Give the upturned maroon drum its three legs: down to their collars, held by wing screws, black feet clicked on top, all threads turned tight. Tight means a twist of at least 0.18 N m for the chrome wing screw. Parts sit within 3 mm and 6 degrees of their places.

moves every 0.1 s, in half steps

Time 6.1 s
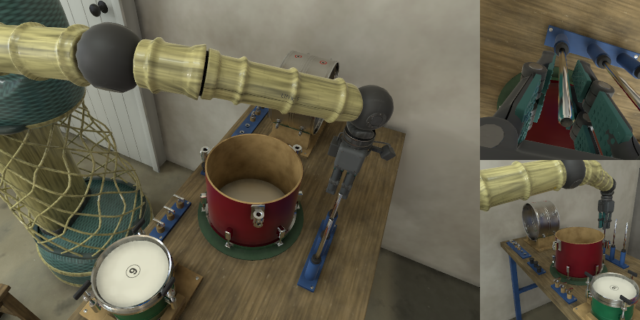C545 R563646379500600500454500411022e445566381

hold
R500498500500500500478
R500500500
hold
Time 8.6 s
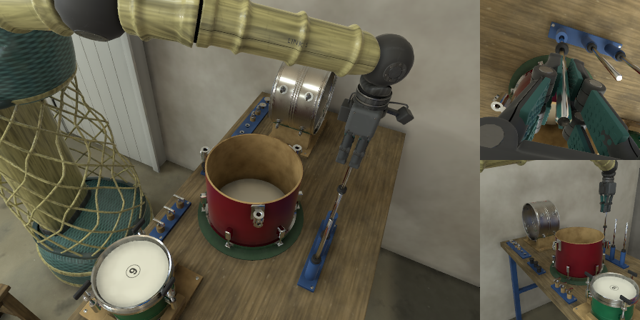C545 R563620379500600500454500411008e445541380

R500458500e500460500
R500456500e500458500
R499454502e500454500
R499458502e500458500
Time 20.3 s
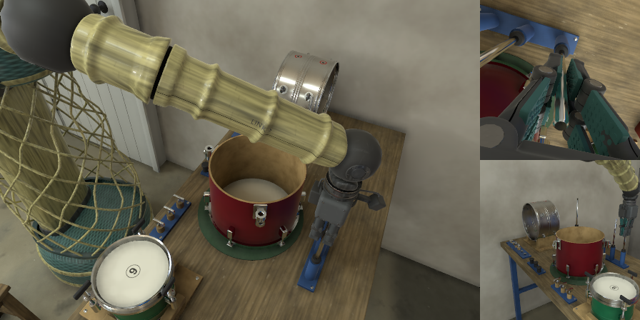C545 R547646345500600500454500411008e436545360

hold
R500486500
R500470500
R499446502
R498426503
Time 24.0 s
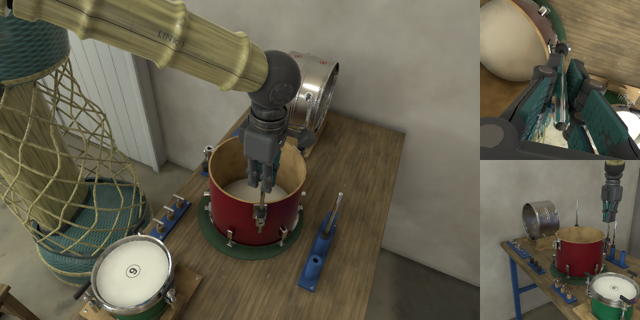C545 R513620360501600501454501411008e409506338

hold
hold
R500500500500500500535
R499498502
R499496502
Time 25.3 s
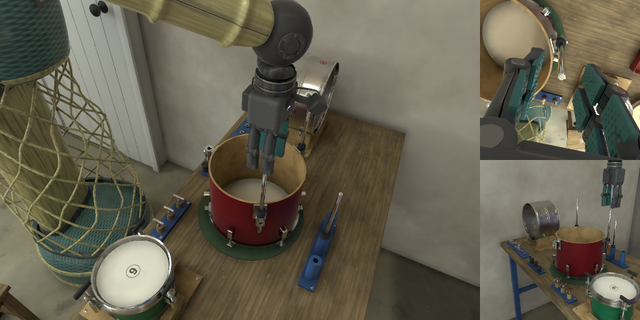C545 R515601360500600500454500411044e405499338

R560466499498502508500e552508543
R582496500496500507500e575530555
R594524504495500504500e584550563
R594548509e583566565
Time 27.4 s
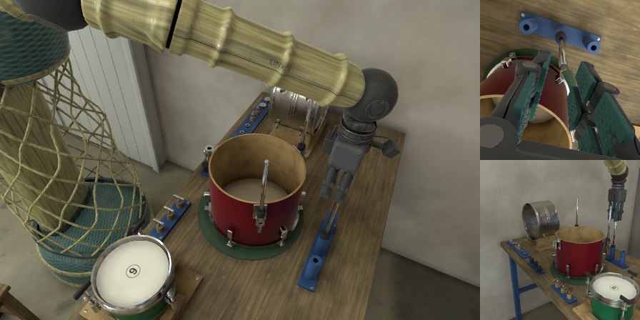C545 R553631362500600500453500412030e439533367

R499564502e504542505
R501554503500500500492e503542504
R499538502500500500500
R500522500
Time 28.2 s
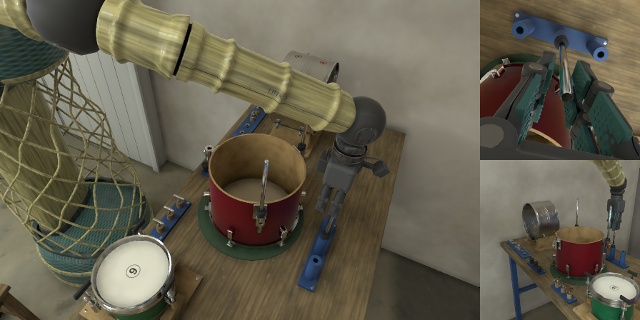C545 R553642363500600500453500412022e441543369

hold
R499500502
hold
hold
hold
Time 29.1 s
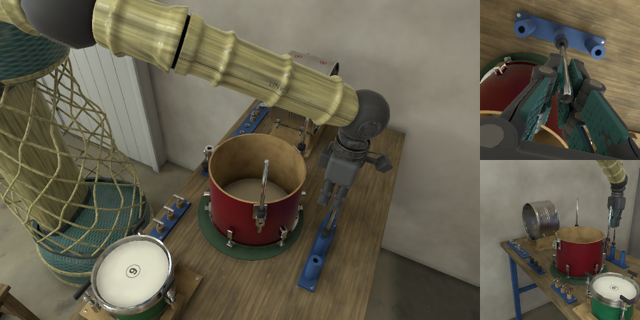C545 R553636362500600500453500412008e440538368

R499412502497500498500
R495412504495500497500e483436486
R484414512490500497500e477422485
R472418521485500498500e472410489
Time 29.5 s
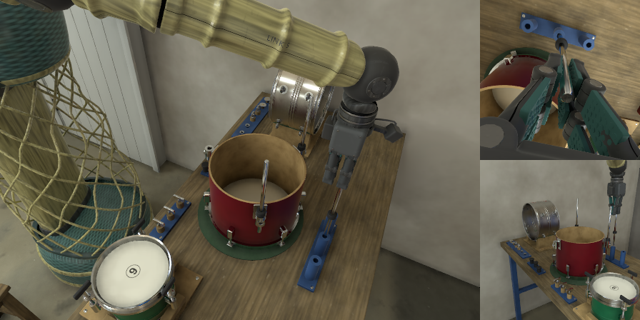C545 R552618364502600495453497412008e436523365

R457418536485502498500e467402489
R442424546487502499500e461404488
R436428549490500497500
R436430549494500494500
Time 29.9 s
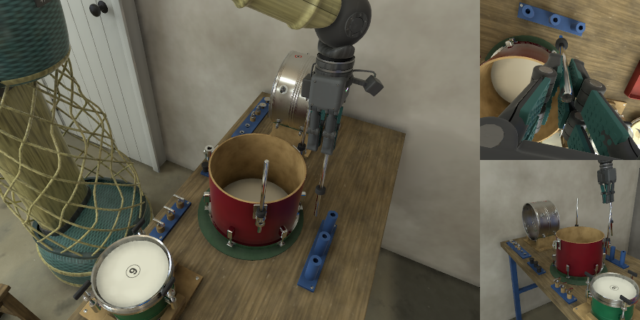C545 R541602372505599485453489413008e428502362

R433434550497500494500
R430438552497500494500e443420487
R426444555496498491500e441424488
R424450558497498489500e439426491
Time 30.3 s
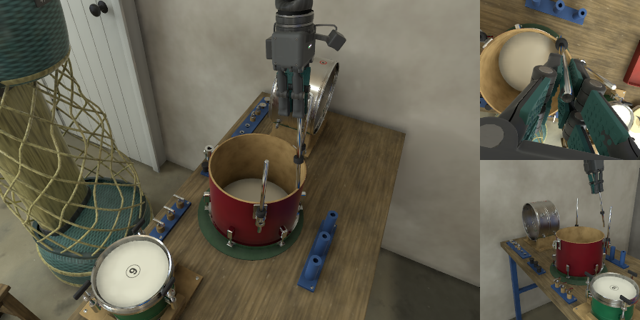C545 R525589383512598481452489413008e415483359

R420460561500498488500e440434492
R418474562501498487500e442440493
R415492563501498489500e449450497
R415506563504498493500e458462497
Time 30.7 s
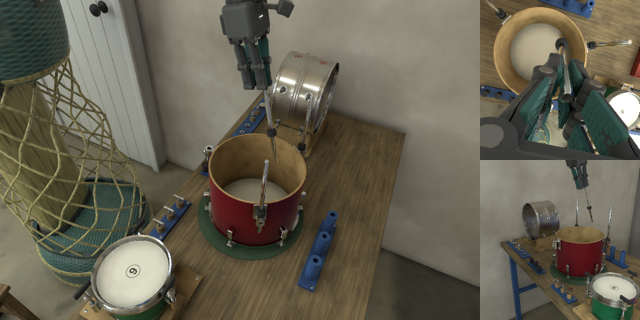C545 R507583396522596482453494412008e402469358

R415522563508498498500e470478492
R416534561512500507500e483496486
R421536555518500521500e495518476
R433530547522500531500e506536469
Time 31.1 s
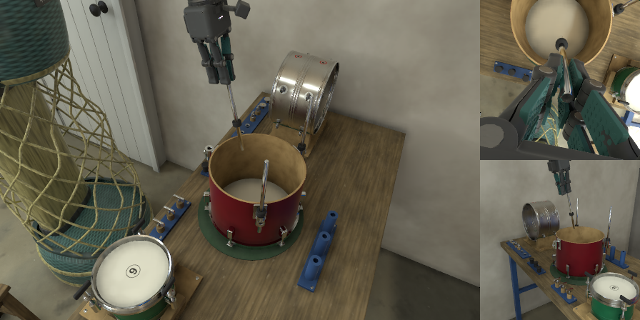C545 R489589409517598490454499411008e398467355

R453518536518500529500e508536473
R472508521512500523500e511530481
R487500511507500513500
R497498505
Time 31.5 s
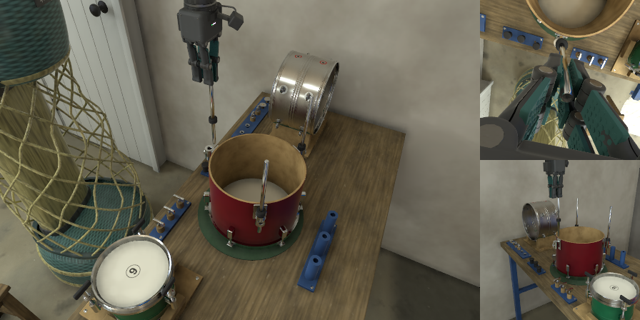C545 R481591414501600500454500411008e399473351

hold
hold
hold
hold
R500500500
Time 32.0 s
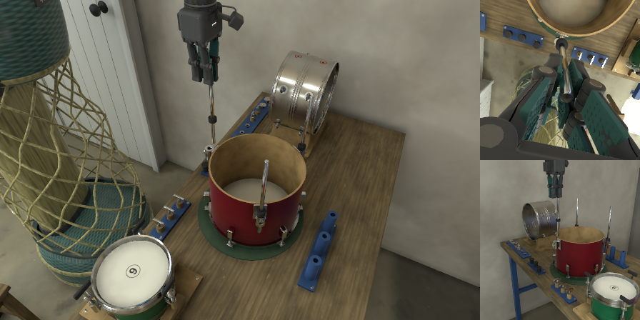C545 R481592414501600500454500411008e399473351

hold
R502500501
hold
hold
hold
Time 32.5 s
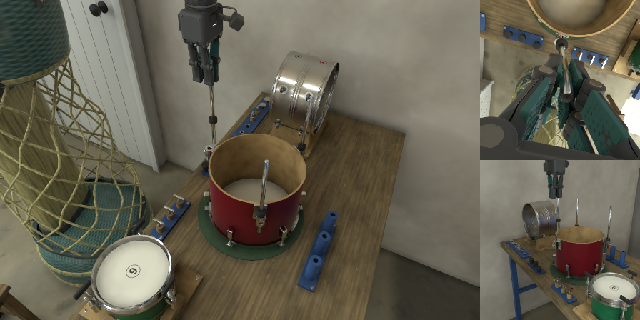C545 R482592414501600500454500411008e400473351

R494502503
R490508506
R486514508499500502500
R483520509
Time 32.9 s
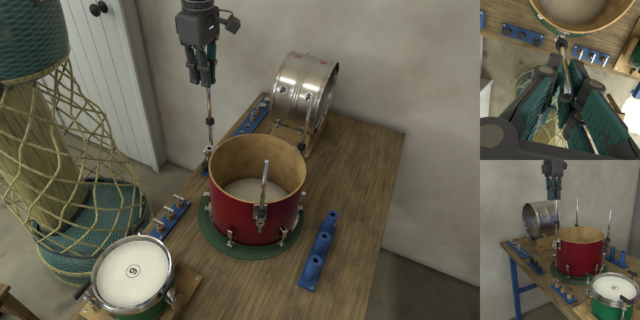C545 R479594415500600499454499411008e400473352

R489528508
R495532504498500499500e514512503
R497542501
R497552501
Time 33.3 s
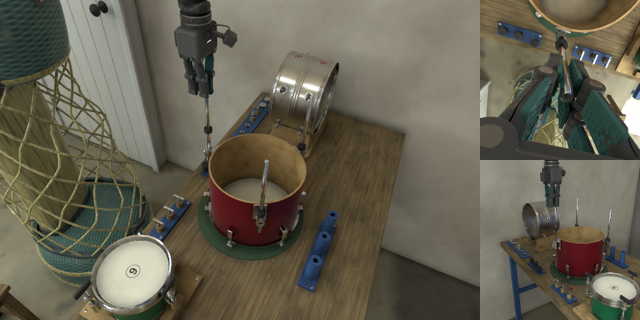C545 R478603416500600499454499411008e403475353

R499558502
R499556502e526526503
R499546502
R500534500
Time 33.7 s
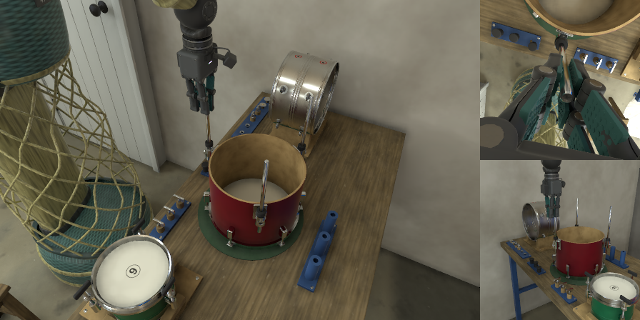C545 R478614416500600499454499411008e409481354

R498520499
R499510502
hold
hold
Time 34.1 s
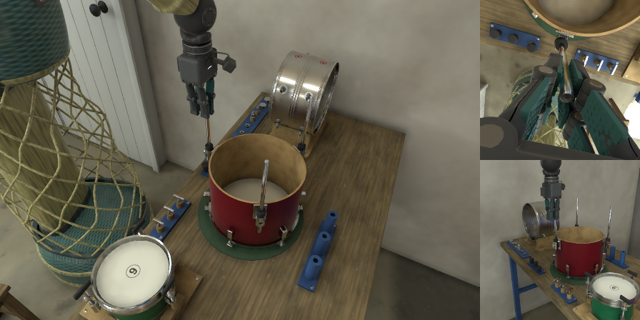C545 R478616416501600498454499411008e411481355

hold
R500502500502500501535
R500500500
R500498500
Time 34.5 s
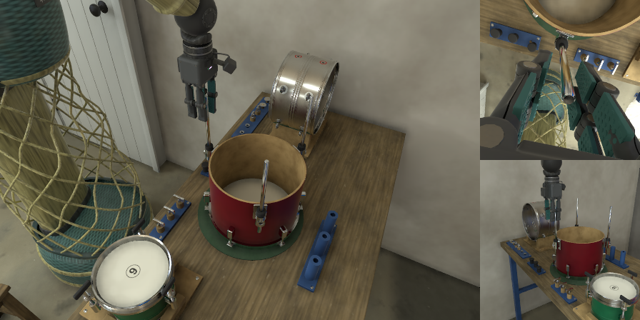C545 R478617416500600499454499411042e410482354

R500494500
R499482502
R499468502
R499452502e477482492
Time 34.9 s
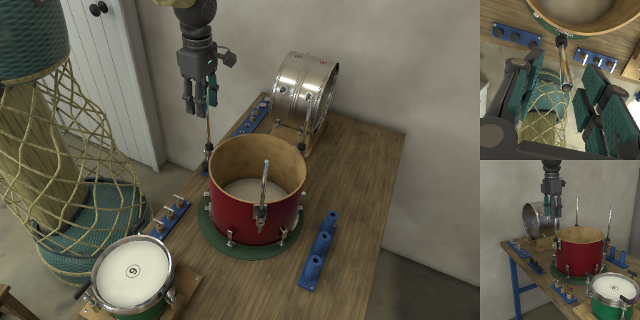C545 R478612416500600499454499411044e409480354

R499442502e473480492
R502438501e472476493
R500442500e475478495
R500456500e481484496
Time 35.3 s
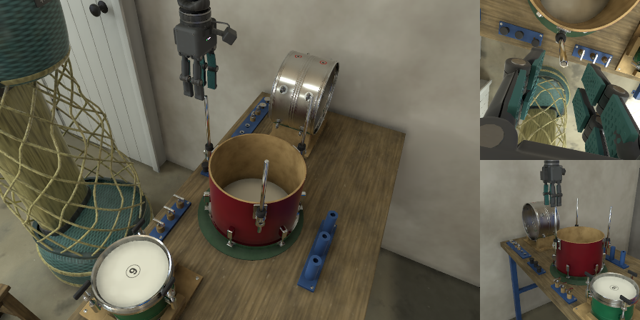C545 R478599416500600499454499411044e402475352

R499474502e489490499
R502488501e496496500
R502496501e500498500
hold
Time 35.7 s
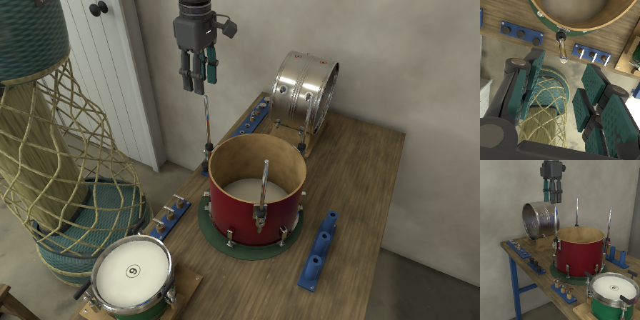C545 R478596416500600499454499411044e401474352

hold
B499500501
B492500505
B480500513
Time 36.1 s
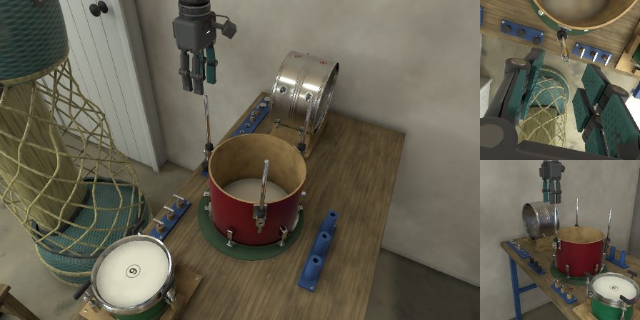C545 R477597417500600499455499411044e400473353

B466499523
R492492507 B455499531
B446498534
R498498503 B442498537
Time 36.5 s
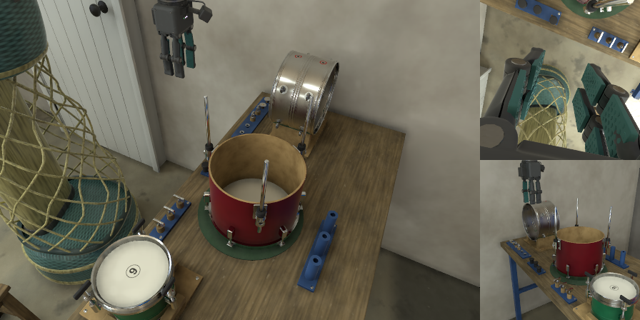C545 R462596437500600499463499407044e393473363

B442498536
B446498533
B453498528
B464499521
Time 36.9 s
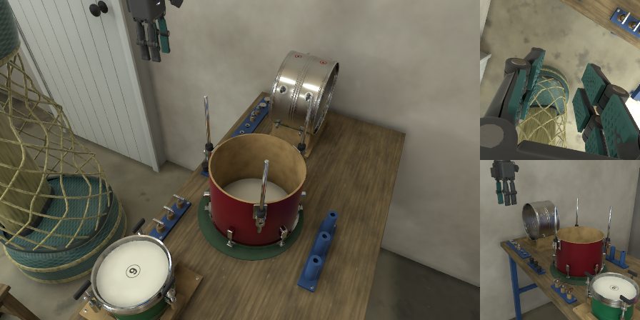C545 R444596454501600499472499404044e383473375

B478499511
R505504496
hold
hold
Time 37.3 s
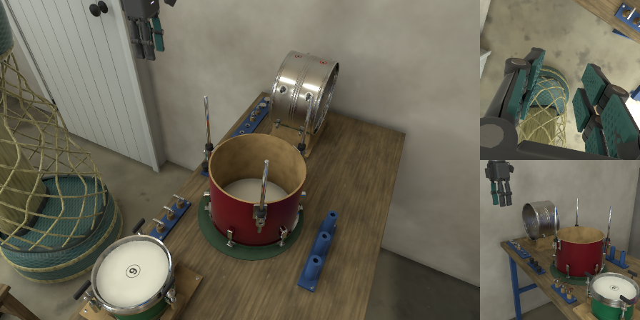C545 R442597455500600499473499404044e379473377

hold
hold
R501512489500502500484
R508534473
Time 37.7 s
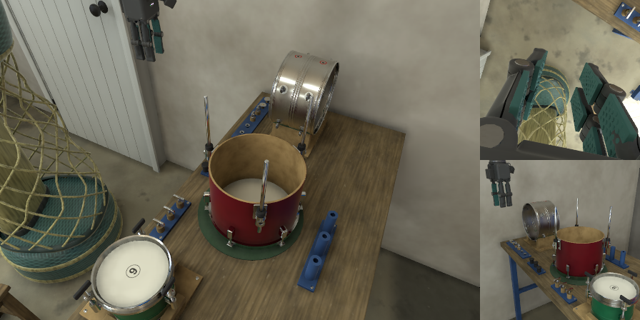C545 R442598454500600499473499404030e379474376

R515560453500504500500e511532481
R519578437500508500500e513544473
R520588427500508500500e515550469
R520592422501508498500e513552468
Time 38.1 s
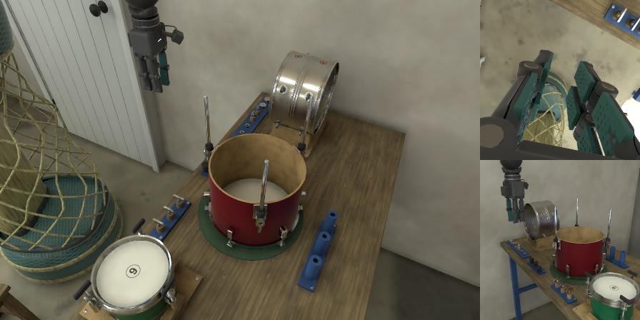C545 R446616440500600499468499405028e382483371

R520596422499508497500e514554471
R521596420499508497500e515558474
R522596423501508498500e514558476
R522594423500510500500e514562476
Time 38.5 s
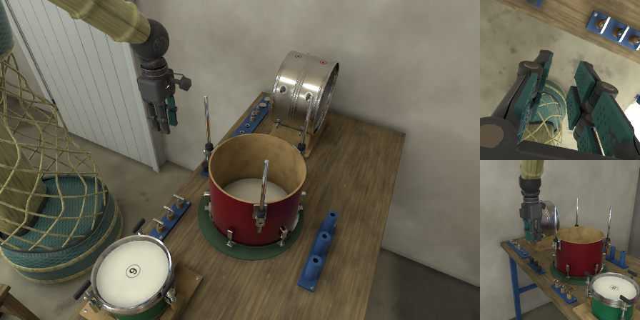C545 R451637422500600500462500408028e385496365

R520594422498510499500e514564478
R522594423499508497500e512564479
R521592425501508498500e511566481
R520584431500508500500e508564482
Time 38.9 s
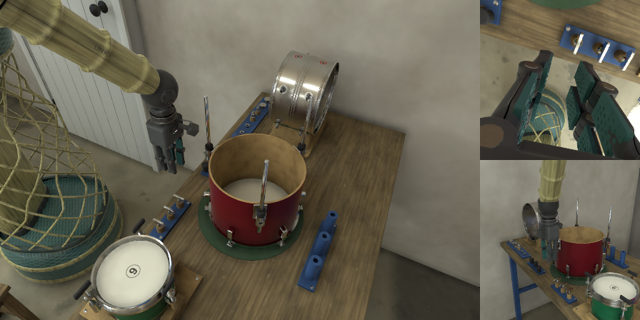C545 R456658405500600500456500410028e388510360

R515562449500506500500
R509540468
R504516489498502499500
R501502498
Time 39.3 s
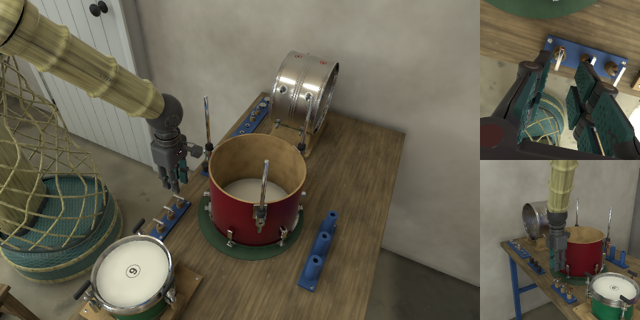C545 R458665399500600500453500411028e389518358

hold
hold
hold
hold
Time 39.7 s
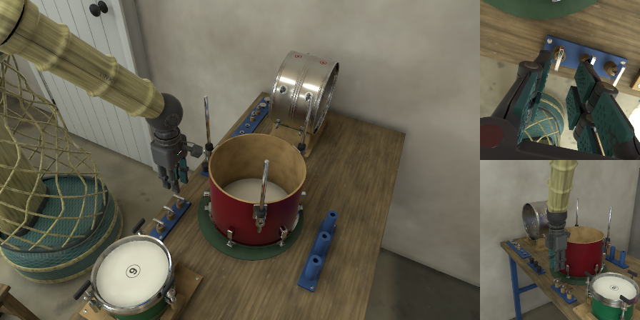C545 R458665399500600500453500412028e389518359

hold
R498498503
hold
hold
hold
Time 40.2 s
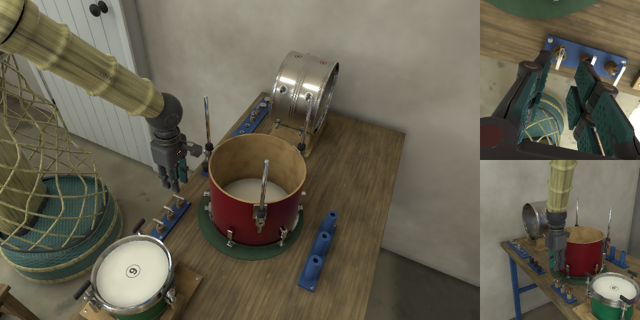C545 R458665399500600500453500412028e389518359

R500508500501500498496
R502518501
R502534501
R502546501500500500494e514532508
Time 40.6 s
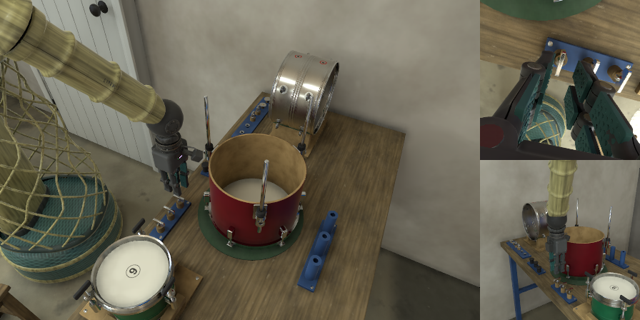C545 R458671399501600500453500411020e391521360

R500550500e516538509
R500548500e514538508
R499536502
R499522502
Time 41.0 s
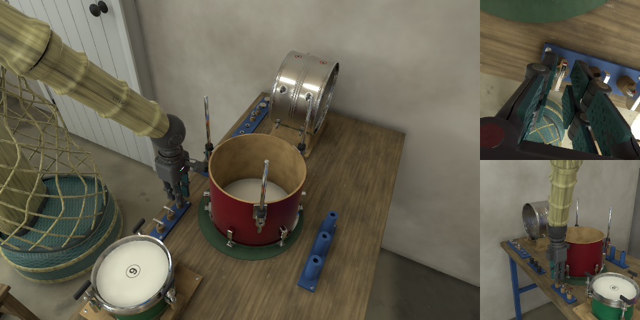C545 R458680399500600500453500412018e394528361

R499510502
hold
hold
R500498500500500500482
R500500500
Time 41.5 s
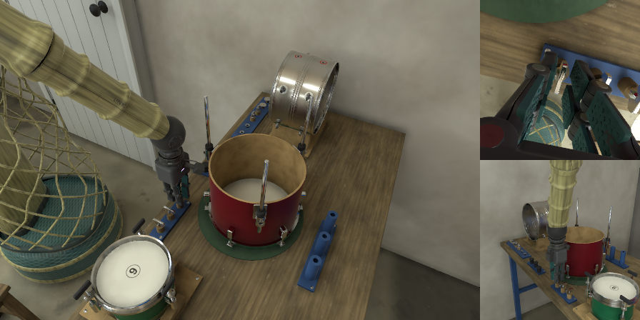C545 R458681399500600500453500412014e394529362

hold
hold
hold
hold
R499490502
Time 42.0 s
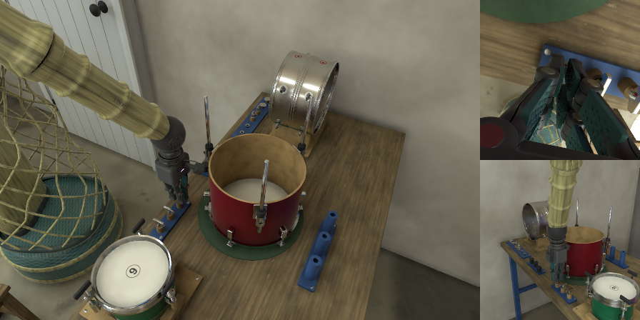C545 R458681399500600500453500412005e394529362

R499480502
R501464503503500502500
R501454503510498503500
R499454506526494503500e447518431
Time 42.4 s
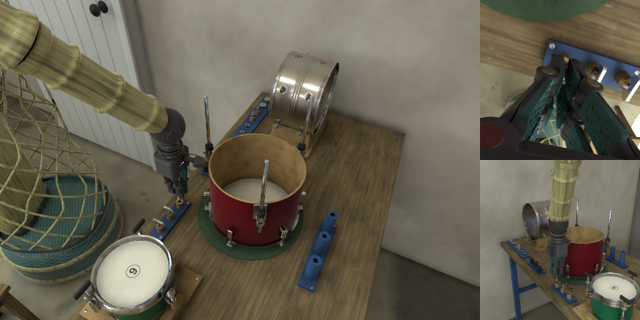C545 R459673400499600505455504411005e391526359

R499462511540490502500e424550405
R499470513552486492500
R501476519557484479500
R501478523555486462500
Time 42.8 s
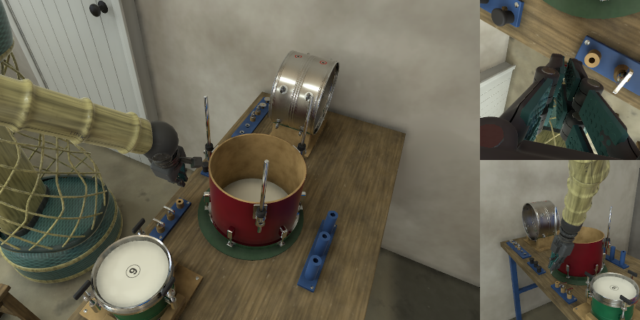C545 R459667403505591542467541415005e374538339

R501476528549490449500
R502476529538496441500
R502478529528502438500e409564449
R503482524515506444500e428552465
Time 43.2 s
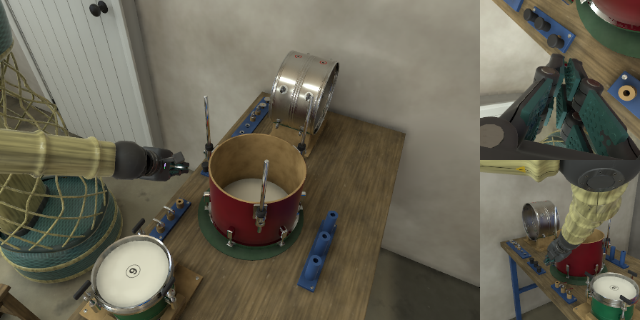C545 R459662409538569562493569428005e354553325

R503486520506508453500e447542475
R501488519501510457500e455544482
R501486519497512457500
R504484518490514456500
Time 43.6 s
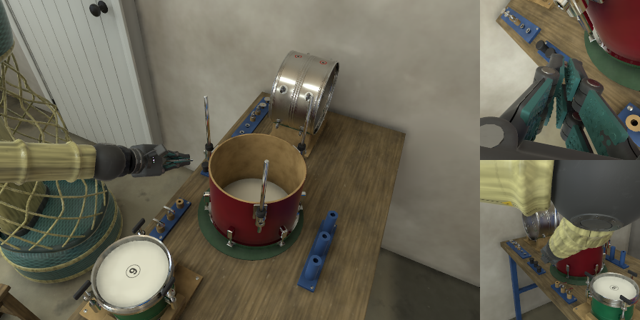C545 R460659413562553557510567427005e344562320

R503486520484518455500e477540496
R503484523479522456500e500526504
R505482524473526458500e519516511
R505484524469528462500e537518520
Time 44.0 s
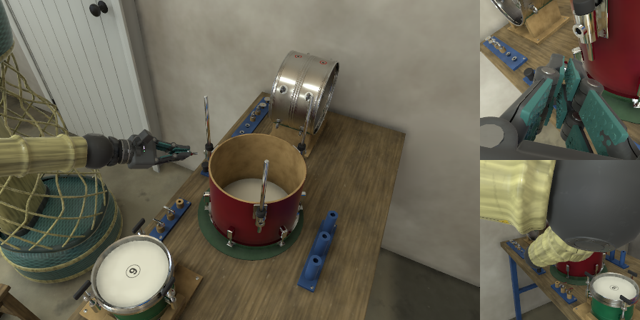C545 R461655417585538537516549414005e343568321

R505484524462530465500
R505484524457532469500
R506486522455534475500
R508486523451536477500
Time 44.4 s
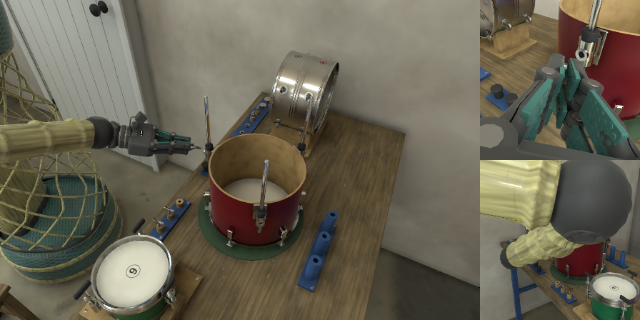C545 R462652421597525505501517402005e356572328

R508486523446540482500e587538566
R508484523443542487500e586544575
R506484522441542490500
R504486521442544493500
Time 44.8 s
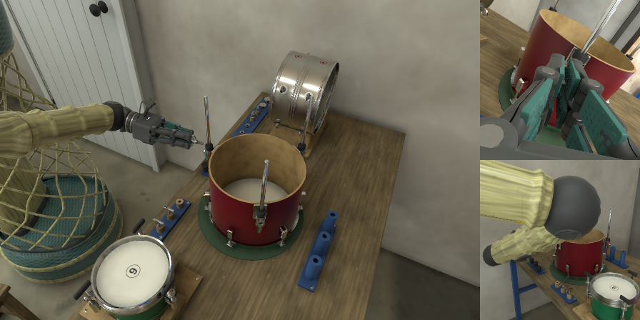C545 R464649425594510469472477407005e373580344

R504488518450538495500
R501490514464528498500
R498494508479518500500
R498498503
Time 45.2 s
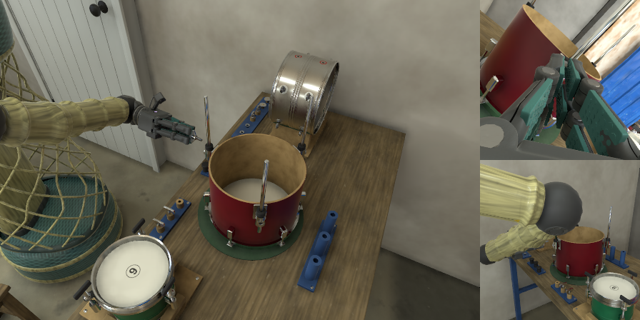C545 R464647427587500451455458421005e385584357

hold
hold
hold
R499506497e493510496
R498516492
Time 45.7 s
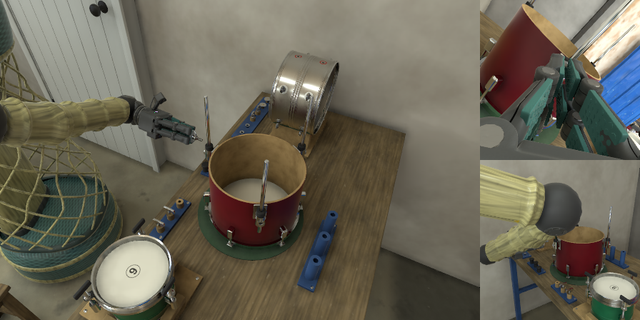C545 R464648427587500451455458421005e385585358

R497524485
R502524480
R506516485
R507506492
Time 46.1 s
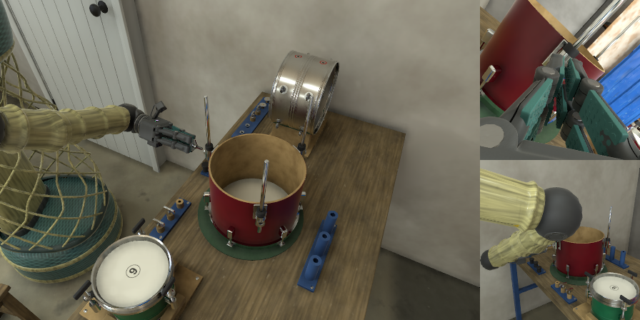C545 R465653423587500451455458421005e384586357

R504502497
hold
hold
R500498500
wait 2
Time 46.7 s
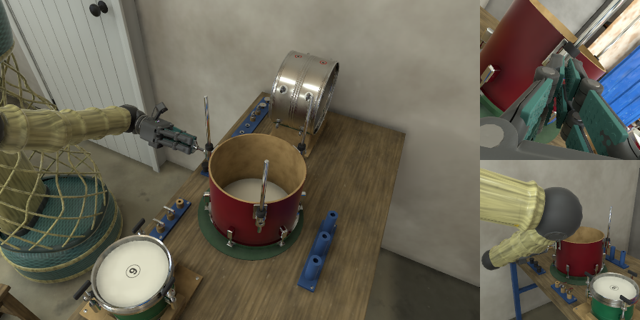C545 R465653423587500451455458421005e383586357

R502500501
R504500500
R505498498
R504498497
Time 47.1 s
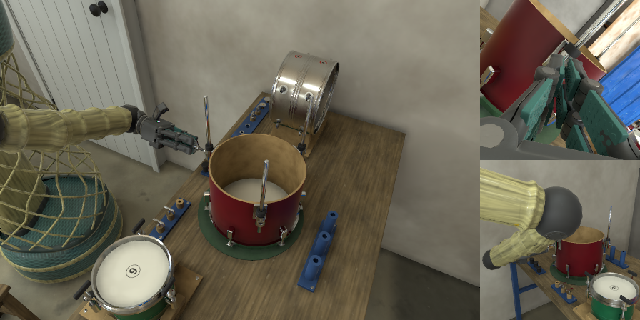C545 R466653422587500451455458421005e384586357

hold
R503500499
R503500499498500499500
R503498499
